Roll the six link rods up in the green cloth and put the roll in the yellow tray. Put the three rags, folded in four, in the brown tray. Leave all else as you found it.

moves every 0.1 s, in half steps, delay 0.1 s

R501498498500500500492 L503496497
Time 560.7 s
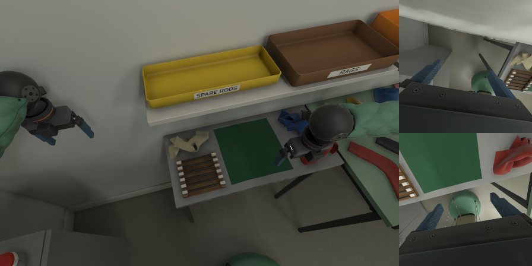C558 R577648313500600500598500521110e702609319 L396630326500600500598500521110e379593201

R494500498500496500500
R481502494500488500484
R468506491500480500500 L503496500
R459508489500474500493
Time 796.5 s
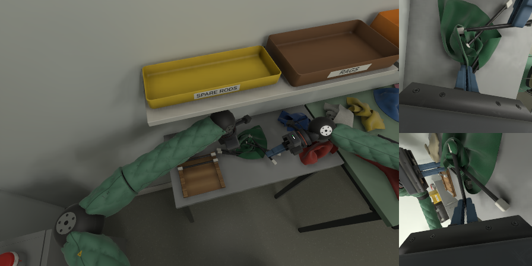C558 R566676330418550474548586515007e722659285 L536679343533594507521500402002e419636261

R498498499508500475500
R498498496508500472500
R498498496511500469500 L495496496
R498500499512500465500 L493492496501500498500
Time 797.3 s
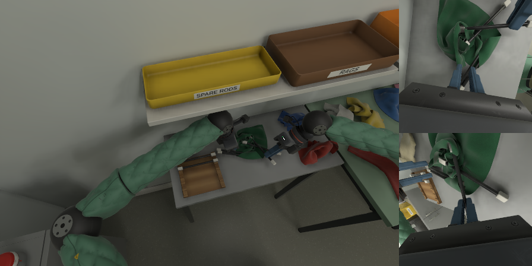C558 R566677330447583483579556525007e712643297 L534677343535593509522501402018e416636258

R501496498512500465500 L477480493504496495500
R500496500512500465500 L477478493502496494500
R501496498511500469500 L475482492502496494500
R501494498508500472500 L474484491501496496500e480502477
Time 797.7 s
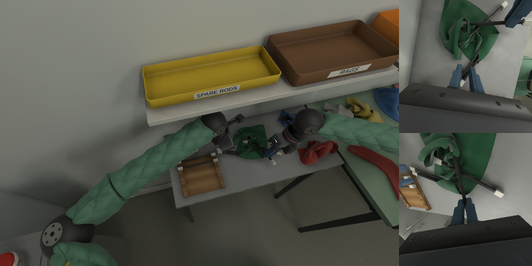C558 R567677330466593489589536527007e706637302 L530674342538592512524503403018e413636254

R501496498506500478500 L474488488500494497500e482498481
R501496498506500484500e471486518 L471488485500492497500
R500500497504500490500 L466492478498492499500
L461484474498490499500
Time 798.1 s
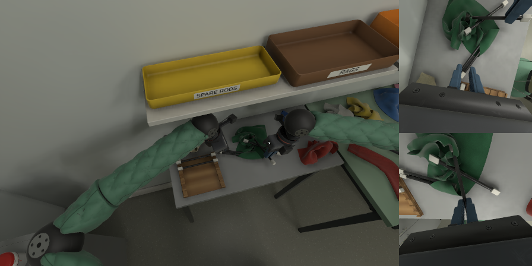C558 R567677330483598494594518529007e699631306 L523672339540590515529502404018e406634247

L457494468497488497500
L456492465495486496500
R501496498 L452490461494484498500
L450490460494484498500
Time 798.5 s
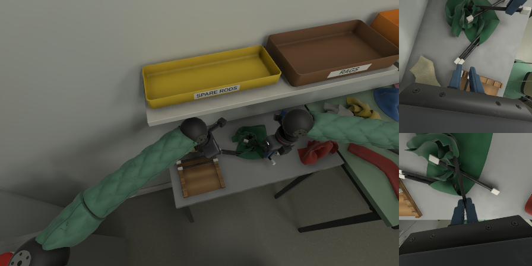C558 R567676330483598495594517529007e699631306 L514670333541590516538500408018e399634237

L446492459494484498500
L443494456493484496500
L442494457491484498500
L440494456491482498500e469496438
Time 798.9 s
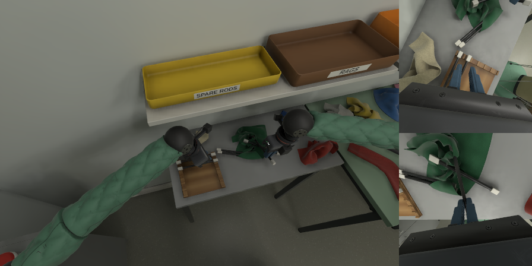C558 R567676330483598495594517529007e699631306 L503669324540590517549494413018e392635224

L440492459494482498500e472492441
L439492460494484498500
L438494465493486499500
L438488470493486499500
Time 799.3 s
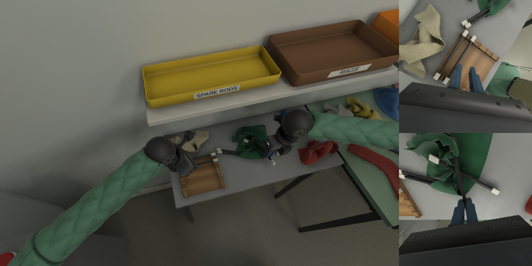C558 R567676330483598495594517529007e699632306 L490668316540590518559490420018e386633210

L437494472493486499500
L439494476496488499500e487496454
L435492481497490500500e487492454
L431492482496492502500
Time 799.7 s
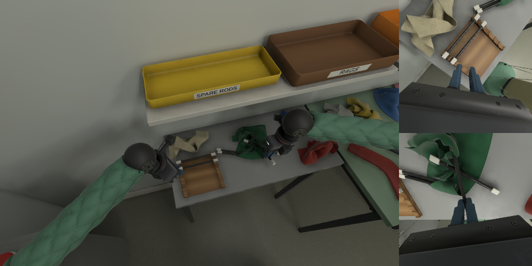C558 R567676330483598495594517529007e699631306 L478667312539590518565486426018e383633201

L425496483493492505500
L418490482492490506500
L415492479493492508500
L413492478492492509500
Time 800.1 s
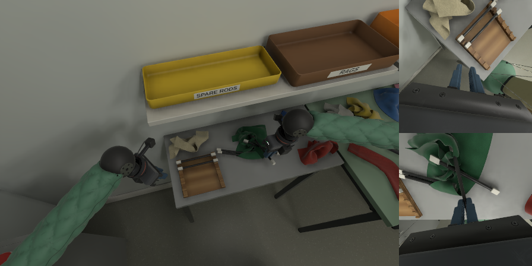C558 R567676330483598495594517529007e699631306 L460666307535592516571485431018e379631187

L418492479492492509500
L421494482494492510500e495490475
L426494481494494510500
L437494485495494509500
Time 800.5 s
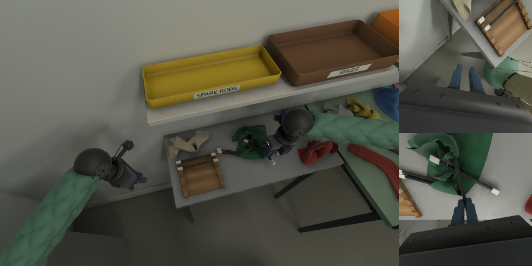C558 R567676330483598495594517529007e699631306 L442666303529595513576486436018e378629180

L446496485495496506500
L459494489495496506500
L480494493
hold
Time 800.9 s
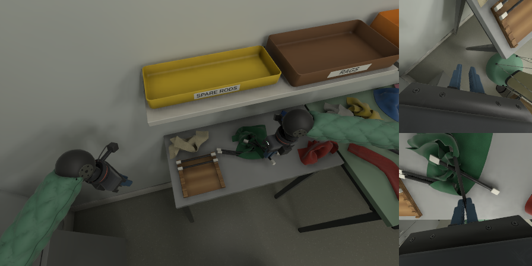C558 R567676330483598495594517529007e699631306 L432665301525596511578487438018e378629177

hold
hold
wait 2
R504498498 L506496500
hold
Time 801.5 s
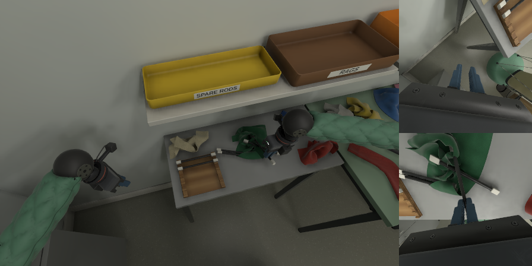C558 R567676330483598495594517529007e699631306 L432665301524597510578487439018e378629177

hold
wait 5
R504494495503500500500e496494502 Le499490507
R505492491504500498500e499488502
R509488487506500500500e497492500
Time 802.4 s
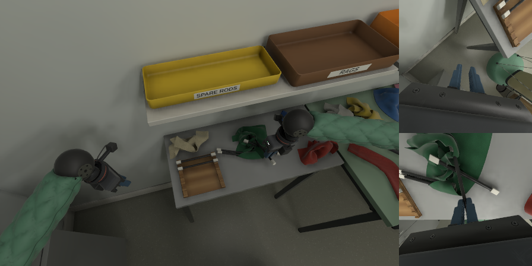C558 R567676330484599496594517529007e700629306 L432665301524597510578487439018e378627177

R509490484507502498500
R510486485507502498500
R509484484508500497500
R510486482508500497500
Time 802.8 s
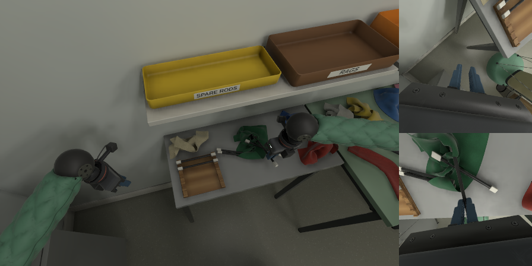C558 R569674327485599501595514529007e701628305 L432665301524597510578487439018e378628177

R511486481510500498500
R513486482508502499500
R512486484507502498500
R509486484507500498500
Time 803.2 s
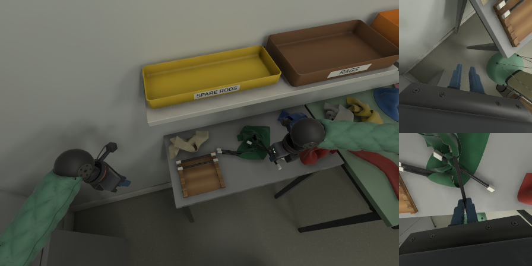C558 R571672324487599507595511529007e703626304 L432665301524597510578487439018e378628177

R507488485507500498500
R508490488
R507490492504500498500
hold
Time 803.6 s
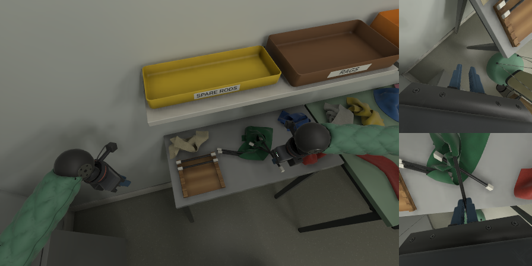C558 R572670321488599511595508530007e704625303 L432665301524597510578487439018e378628177

R503496497
hold
hold
hold
